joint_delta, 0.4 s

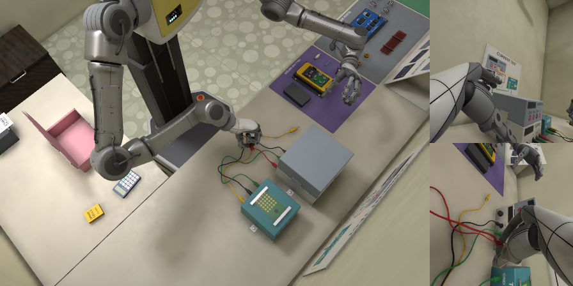R joints 27 52 -73 126 -3 -59 29, 502 -157 113, 38 -26 -89, 57 82 0, 0, tips 18 40 122, 19 63 123, 7 48 68, -11 47 60. L joints 27 19 5 61 117 -76 -50, 652 156 167, -10 -95 -30, -68 29 -67, 104, tips 9 10 133, 25 -112 135, 6 -113 135, -11 -113 131. Torso joints 865. Camera 758 -590 1234, -30 30 -91, 81 59 -7

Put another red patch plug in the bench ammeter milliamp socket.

R645439450436649588383500t504524488i504479487m500501499r500500499 L499501500504500501503500t500500500m500500500 T499
